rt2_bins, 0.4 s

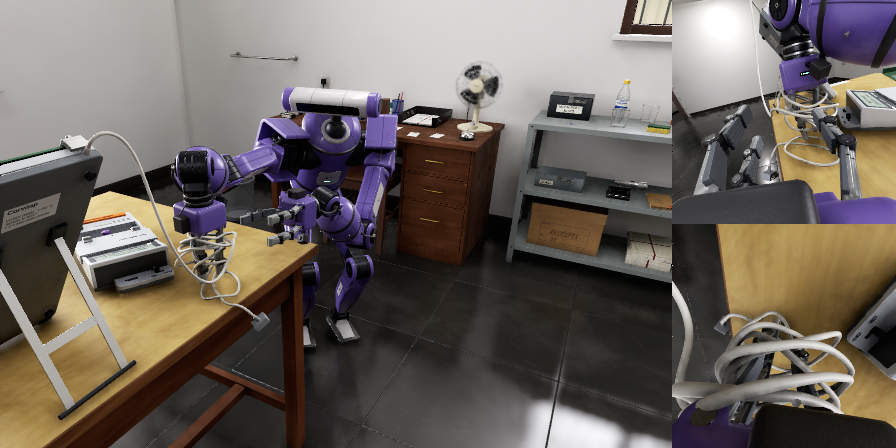R 764 -481 820, 0 0 -100, -80 -60 -1, 22. L 730 -347 903, 58 -82 5, -82 -58 0, 84. Camera 1815 -474 1376, -88 26 -40, 28 96 1

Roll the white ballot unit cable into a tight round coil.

0 128 128 127 128 128 128 211 128 128 127 128 128 128 87
